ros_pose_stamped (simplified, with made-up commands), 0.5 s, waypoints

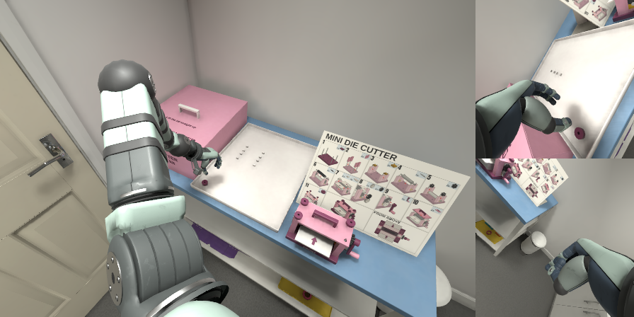R 393 -411 243, -1 0 -100, 94 35 -1, 0, tips 18 37 68, 15 38 104, 5 37 62, -9 34 56. L 341 573 130, 1 1 -100, -99 -12 -1, 38, tips 13 -14 104, 20 -65 105, 5 -64 105, -9 -34 55. Base. Head 54 46. Camera 101 66 756, 41 57 -72, 81 -58 0
right_pose: {position: {x: 0.3927, y: -0.4110, z: 0.2433}, orientation: {x: -0.569, y: -0.822, z: 0.003, w: 0.002}}
right_gripper: {position: 0.0000}
right_thumb: {thumb_x: 0.0180, thumb_y: 0.0365, thumb_z: 0.0677}
right_index: {index_x: 0.0148, index_y: 0.0378, index_z: 0.1038}
right_middle: {middle_x: 0.0051, middle_y: 0.0368, middle_z: 0.0624}
right_ring: {ring_x: -0.0088, ring_y: 0.0339, ring_z: 0.0556}
left_pose: {position: {x: 0.3413, y: 0.5726, z: 0.1298}, orientation: {x: -0.749, y: 0.662, z: 0.000, w: 0.006}}
left_gripper: {position: 0.0379}
left_thumb: {thumb_x: 0.0127, thumb_y: -0.0141, thumb_z: 0.1045}
left_index: {index_x: 0.0196, index_y: -0.0650, index_z: 0.1053}
left_middle: {middle_x: 0.0049, middle_y: -0.0641, middle_z: 0.1053}
left_ring: {ring_x: -0.0086, ring_y: -0.0340, ring_z: 0.0553}
base: {forward: 0.0000, left: 0.0000, turn_left: 0.000}
head: {pan: 0.948, tilt: 0.799}

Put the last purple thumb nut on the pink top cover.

right_pose: {position: {x: 0.3925, y: -0.4109, z: 0.2437}, orientation: {x: -0.569, y: -0.822, z: 0.003, w: 0.002}}
right_thumb: {thumb_x: 0.0186, thumb_y: 0.0367, thumb_z: 0.0672}
right_index: {index_x: 0.0142, index_y: 0.0391, index_z: 0.1041}
right_middle: {middle_x: 0.0051, middle_y: 0.0368, middle_z: 0.0622}
right_ring: {ring_x: -0.0088, ring_y: 0.0339, ring_z: 0.0555}
left_pose: {position: {x: 0.3232, y: 0.6175, z: 0.1261}, orientation: {x: -0.832, y: 0.554, z: 0.003, w: 0.003}}
left_gripper: {position: 0.0381}
left_thumb: {thumb_x: 0.0128, thumb_y: -0.0142, thumb_z: 0.1045}
left_index: {index_x: 0.0196, index_y: -0.0649, index_z: 0.1053}
left_middle: {middle_x: 0.0049, middle_y: -0.0640, middle_z: 0.1052}
left_ring: {ring_x: -0.0085, ring_y: -0.0340, ring_z: 0.0554}
head: {pan: 0.947, tilt: 0.799}
